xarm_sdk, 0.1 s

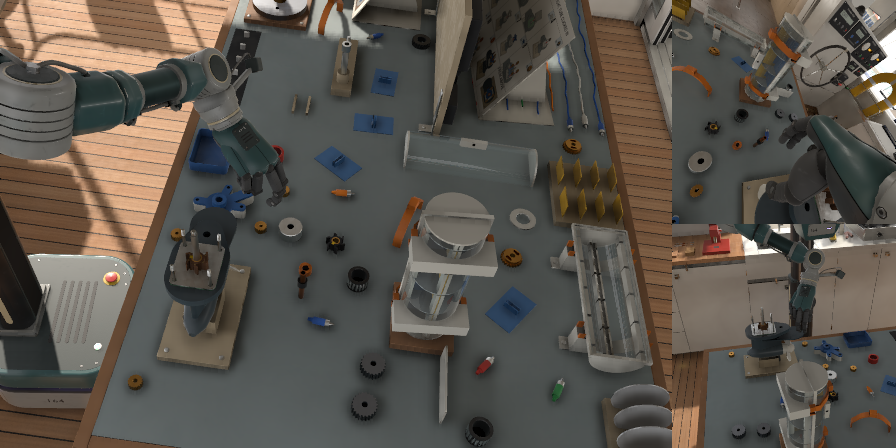R 564 -231 239, 1 -2 -100, 76 -65 2, 57, tips 15 11 124, 24 82 125, 6 83 125, -10 40 66, -21 39 60. Camera 596 -1042 1163, 9 62 -78, 100 -3 9
arm.set_servo_cartesian([563.8, -230.9, 239.0, 178.8, 0.3, 49.6])
arm.set_gripper_position(504)
arm.move_thumb(15.0, 10.6, 124.3)
arm.move_index(24.1, 82.4, 125.1)
arm.move_middle(6.0, 82.6, 125.4)
arm.move_ring(-9.8, 40.3, 65.7)
arm.move_little(-21.2, 39.0, 59.8)

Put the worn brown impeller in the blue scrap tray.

arm.set_servo_cartesian([534.9, -270.2, 261.7, 179.5, 0.8, 56.6])
arm.set_gripper_position(508)
arm.move_thumb(15.1, 10.2, 124.3)
arm.move_index(24.3, 82.0, 125.1)
arm.move_middle(6.0, 82.4, 125.4)
arm.move_ring(-9.8, 40.5, 65.8)
arm.move_little(-21.6, 39.7, 59.1)
